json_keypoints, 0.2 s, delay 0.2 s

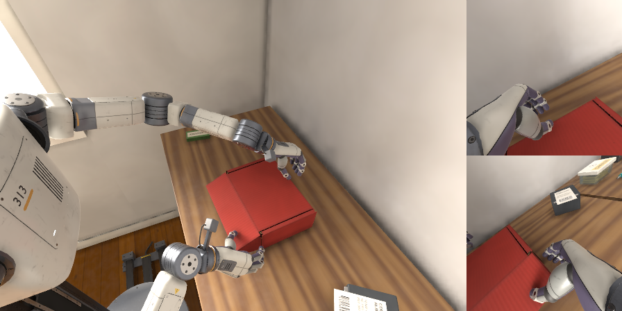R 501 -77 64, 53 61 -59, 61 -76 -23, 71, tips 15 4 125, 21 90 126, 4 90 125, -12 90 122, -27 91 108. L 720 54 132, 17 -22 -96, -99 0 -17, 20, tips 15 -29 124, 21 -64 125, 4 -65 125, -12 -65 122, -28 -67 109. Camera 383 -387 735, 21 69 -69, 94 -35 -6
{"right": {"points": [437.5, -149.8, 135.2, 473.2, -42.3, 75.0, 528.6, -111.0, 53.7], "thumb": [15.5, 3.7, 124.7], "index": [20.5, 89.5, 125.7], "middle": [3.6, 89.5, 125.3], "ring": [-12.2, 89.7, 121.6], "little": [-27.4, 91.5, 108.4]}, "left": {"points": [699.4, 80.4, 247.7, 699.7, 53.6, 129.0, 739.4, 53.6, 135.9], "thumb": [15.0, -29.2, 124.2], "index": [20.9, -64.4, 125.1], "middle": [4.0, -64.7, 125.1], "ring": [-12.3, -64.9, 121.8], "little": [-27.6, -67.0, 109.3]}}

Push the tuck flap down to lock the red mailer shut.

{"right": {"points": [438.9, -145.8, 132.1, 482.3, -47.9, 66.1, 528.1, -106.1, 52.9], "thumb": [12.9, 12.2, 124.4], "index": [20.5, 89.4, 125.7], "ring": [-12.2, 90.3, 121.4], "little": [-27.4, 91.6, 108.7]}, "left": {"points": [739.4, 25.1, 227.1, 747.7, 20.0, 105.8, 785.5, 10.7, 115.4], "thumb": [15.2, -28.7, 124.3], "index": [21.0, -64.5, 125.1], "middle": [4.1, -64.7, 125.1], "little": [-27.6, -66.9, 109.3]}}
